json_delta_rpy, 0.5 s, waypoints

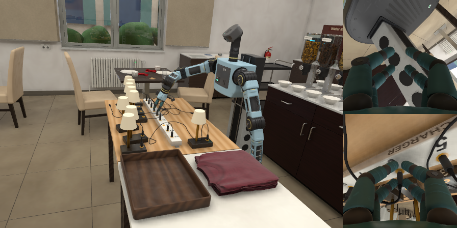R 553 -96 861, 31 -16 -94, 44 90 -1, 3, tips 18 -10 131, 19 10 131, -19 11 131, -19 -11 131. L -26 224 473, -10 -77 -63, 66 -53 53, 17, tips 19 17 131, 19 -17 131, -19 -16 131, -19 17 131. Base. Camera 966 1540 1465, -29 -89 -36, -96 28 7

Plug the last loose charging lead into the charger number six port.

{"right": {"position": {"x": 0.3, "y": -0.3, "z": -8.3}, "rotation": {"roll": 0.4, "pitch": 0.4, "yaw": 0.0}, "thumb": {"thumb_x": 0.0, "thumb_y": -0.1, "thumb_z": 0.1}, "index": {"index_x": 0.0, "index_y": 0.2, "index_z": 0.1}, "middle": {"middle_x": 0.0, "middle_y": -30.0, "middle_z": -17.0}, "ring": {"ring_x": 0.0, "ring_y": 30.1, "ring_z": -17.1}}, "left": {"position": {"x": 0.4, "y": 0.0, "z": 0.0}, "rotation": {"roll": 0.0, "pitch": 0.1, "yaw": 0.0}, "grip": 0.16, "thumb": {"thumb_x": 0.0, "thumb_y": -0.4, "thumb_z": -0.5}, "index": {"index_x": 0.0, "index_y": -0.6, "index_z": -0.5}, "middle": {"middle_x": 0.0, "middle_y": -0.3, "middle_z": 0.1}, "ring": {"ring_x": 0.0, "ring_y": -0.2, "ring_z": 0.0}}, "base": {"forward": 0.2, "left": 0.1, "turn_left": 0.0}}
